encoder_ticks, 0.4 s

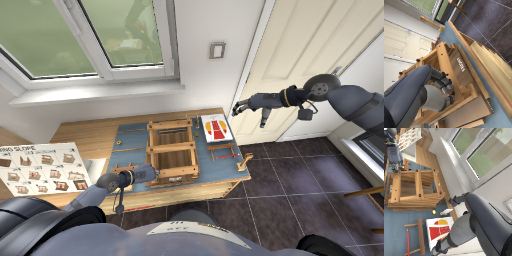R joints 81 65 -79 111 107 -53 -28, 494 -182 1171, 5 13 -99, 37 92 14, 96, tips 15 -12 123, 24 106 124, 7 107 125, -10 40 66, -22 39 60. L joints -35 41 -4 124 53 -40 -67, 316 235 889, 39 8 -92, -31 95 -5, 8, tips 14 -36 125, 24 -60 125, 6 -58 125, -10 -42 56, -22 -42 51. Torso joints 854. Base. Head 6 52. Camera 124 8 1558, 61 6 -79, 11 -99 0
2967,2783,1145,3306,3263,1449,1724,96,15,-12,123,24,106,124,7,107,125,-10,40,66,-22,39,60,1645,2510,2002,3458,2651,1597,1283,8,14,-36,125,24,-60,125,6,-58,125,-10,-42,56,-22,-42,51,854,0,0,2048,2117,2641

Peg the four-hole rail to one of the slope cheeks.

2967,2783,1146,3306,3263,1449,1725,96,16,-13,123,24,106,124,7,107,125,-10,41,66,-21,39,60,1630,2511,2015,3479,2647,1590,1292,34,15,-21,124,24,-73,125,6,-72,125,-10,-42,59,-22,-40,54,854,0,0,2048,2117,2640
